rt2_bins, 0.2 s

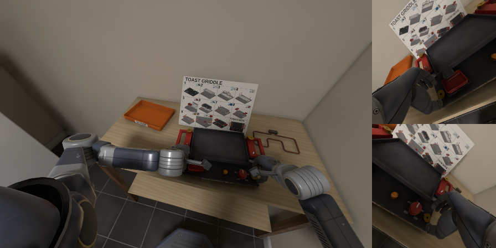R 417 -223 82, 0 0 -100, 100 6 0, 40, tips 14 20 124, 21 74 125, 4 74 125, -12 75 122, -28 77 109. L 399 89 81, 0 0 -100, -100 -6 0, 40, tips 15 -19 124, 21 -74 126, 4 -75 125, -12 -75 122, -27 -77 110. Base. Camera 112 17 628, 69 15 -71, 21 -98 0

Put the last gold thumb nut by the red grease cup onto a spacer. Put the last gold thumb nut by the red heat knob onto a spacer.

0 130 128 115 128 128 128 150 128 128 128 128 128 128 128 128 128 128 128 128 128 128 128 128 128 116 128 127 128 149 128 128 128 128 128 128 128 128 128 128 128 128 128 128 128 128 128 128
